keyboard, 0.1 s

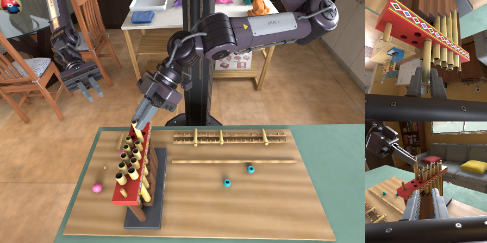R -283 374 438, 61 17 -78, -79 0 -62, 20. L -130 367 317, -59 65 -48, 62 -1 -78, 13. Base. Camera 662, -4 76 65, 100 5 0

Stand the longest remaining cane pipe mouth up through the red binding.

L> f15 x13
